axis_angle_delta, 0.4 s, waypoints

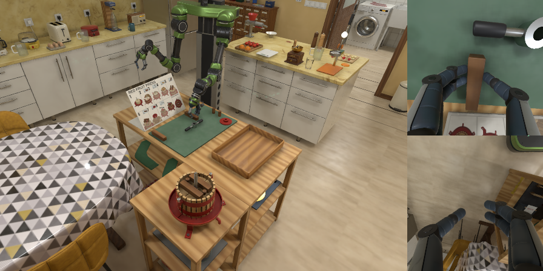R 398 -458 894, 14 -11 -98, -10 99 -12, 33, tips 0 -26 145, 12 25 146, -12 24 146. L 744 291 801, 0 0 -100, 97 -25 0, 26, tips 0 22 146, 12 -21 147, -12 -22 146. Base. Camera 2180 1067 1844, -72 -35 -60, -45 89 2

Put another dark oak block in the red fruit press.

right position: 0.0 -0.1 0.1; gripper: 3.3; thumb: 0.0 0.1 0.0; index: 0.0 0.0 0.0; middle: 0.0 0.0 0.0
left position: 0.0 0.0 0.1; gripper: 0.7; thumb: 0.0 -2.5 -1.2; index: 0.0 2.0 -0.8; middle: 0.0 1.8 -0.6
base: 0.0 0.0 0.0
